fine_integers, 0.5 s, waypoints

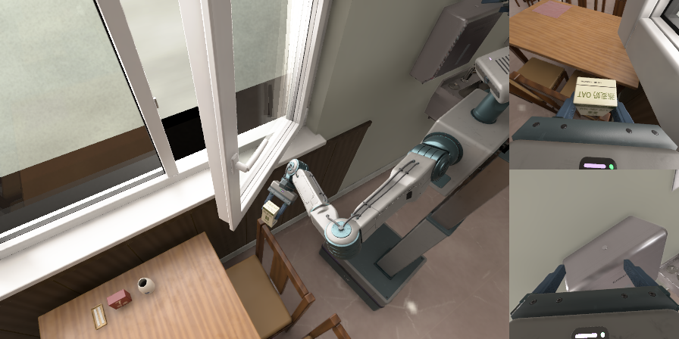R 323 -463 1556, 85 -29 -44, -45 -82 -34, 110. L 364 664 1026, -13 73 -67, 99 17 0, 57. Camera -18 1076 2074, 46 -38 -80, -63 -78 2
32331,-46299,155634,-24694,9196,-16494,11000,36353,66436,102643,-15530,-18439,-6848,5691

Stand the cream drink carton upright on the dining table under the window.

32313,-46303,155634,-24683,9204,-16498,11000,29926,82942,91788,-13781,-19052,-6463,5505
